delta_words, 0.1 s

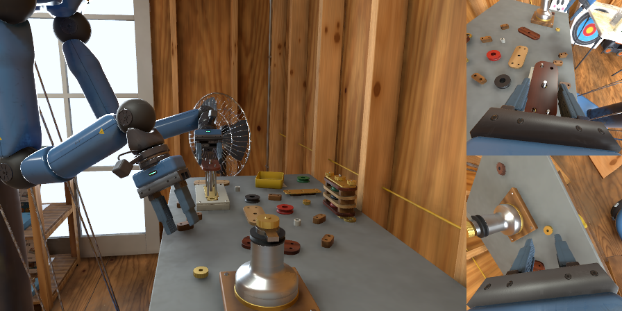R -100 258 623, 40 89 -23, -87 45 21, 42. L -76 236 1107, 12 57 -81, -99 0 -14, 57. Base. Camera 1227, 0 20 98, 100 0 0

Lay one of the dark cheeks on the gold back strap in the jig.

R right 0 L down 13 tipaway 0 close 10 B500500500
